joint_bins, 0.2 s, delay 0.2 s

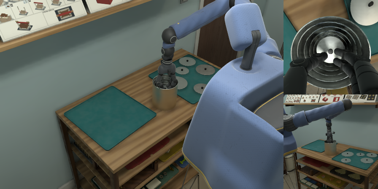R joints 109 35 -120 119 -66 5 -78, 656 -160 983, 0 1 -100, -36 -93 -1, 16, tips 0 -20 177, 15 18 178, -15 18 178. Torso joints 765. Base. Camera -423 816 2081, 63 -46 -63, -59 -81 -1

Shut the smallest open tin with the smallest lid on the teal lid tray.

137 129 131 130 124 137 129 27 128 128 128 128 128 128 128 128 128 129 128 128 128
